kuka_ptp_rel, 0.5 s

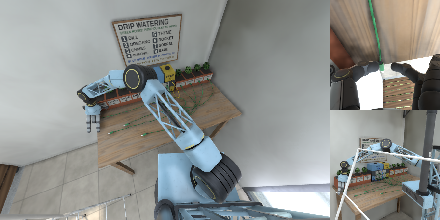R joints -37 64 37 68 -28 51 -116, 515 746 820, -10 18 -98, -99 -11 8, 28, tips 0 -26 158, 30 122 159, 0 25 160, -30 125 157. Torso joints 463. Base. Head -2 54. Camera 13 202 1605, 59 -2 -81, -3 -100 0

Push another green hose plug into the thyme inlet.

PTP_REL {A1 -0.19, A2 1.07, A3 -0.34, A4 -0.25, A5 -0.34, A6 -0.83, A7 -0.03}
GRIP(28.3)
